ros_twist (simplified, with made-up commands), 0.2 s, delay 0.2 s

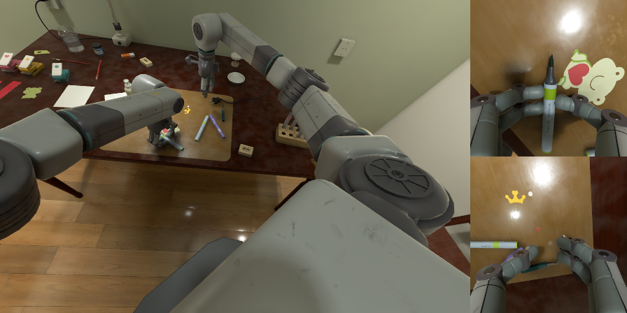R 700 -424 86, -1 0 -100, 64 -77 -1, 24, tips 0 -23 145, 12 19 146, -12 19 146. L 625 -173 -1, 2 0 -100, 30 -95 1, 10, tips 0 15 128, 12 -12 129, -12 -12 129. Camera 168 -54 582, 34 -43 -84, -63 -76 14

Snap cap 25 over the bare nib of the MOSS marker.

right_twist: {linear: {x: 0.001, y: -0.001, z: -0.002}, angular: {x: 0.00, y: 0.00, z: 0.00}}
right_gripper: {position: 0.025}
right_thumb: {thumb_x: 0.000, thumb_y: 0.000, thumb_z: 0.000}
right_index: {index_x: 0.000, index_y: 0.000, index_z: 0.000}
right_middle: {middle_x: 0.000, middle_y: 0.000, middle_z: 0.000}
left_twist: {linear: {x: -0.003, y: -0.001, z: 0.086}, angular: {x: -0.10, y: -0.01, z: -0.22}}
left_gripper: {position: 0.000}
left_thumb: {thumb_x: 0.000, thumb_y: 0.000, thumb_z: 0.000}
left_index: {index_x: 0.000, index_y: 0.000, index_z: 0.000}
left_middle: {middle_x: 0.000, middle_y: 0.000, middle_z: 0.000}
